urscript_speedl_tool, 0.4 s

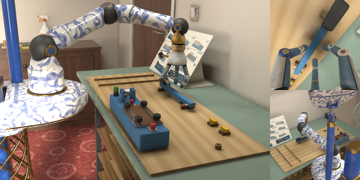R 190 392 1257, -1 100 0, 94 1 33, 47, tips 0 -31 147, 27 15 146, -28 17 146. Base. Camera 470, 1 32 95, 100 -2 0

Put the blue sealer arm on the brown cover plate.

speedl(in_tool([-0.001, 0.003, 0.047, 0.00, 0.00, 0.00]), a=5)
rq_move(169)
set_thumb([0.000, 0.000, 0.000])
set_index([0.000, 0.000, 0.000])
set_middle([0.000, 0.000, 0.000])
set_base([0.000, 0.000, 0.000])
